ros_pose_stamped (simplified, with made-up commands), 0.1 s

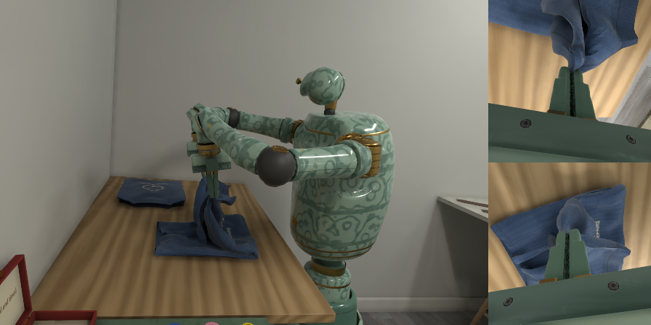R 470 -132 1003, -19 0 -98, -98 -2 19, 3. L 466 129 1007, -19 0 -98, -98 1 19, 3. Base. Camera 614 1196 1319, -20 -96 -19, -98 19 11
right_pose: {position: {x: 0.4697, y: -0.1322, z: 1.0032}, orientation: {x: 0.710, y: -0.698, z: -0.067, w: 0.068}}
right_gripper: {position: 0.0027}
left_pose: {position: {x: 0.4664, y: 0.1292, z: 1.0071}, orientation: {x: 0.699, y: -0.708, z: -0.067, w: 0.069}}
left_gripper: {position: 0.0025}
base: {forward: 0.0000, left: 0.0000, turn_left: 0.000}

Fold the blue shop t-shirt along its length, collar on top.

right_pose: {position: {x: 0.4785, y: -0.1352, z: 0.9977}, orientation: {x: 0.703, y: -0.704, z: -0.072, w: 0.072}}
right_gripper: {position: 0.0014}
left_pose: {position: {x: 0.4739, y: 0.1339, z: 0.9995}, orientation: {x: 0.700, y: -0.707, z: -0.070, w: 0.071}}
left_gripper: {position: 0.0012}
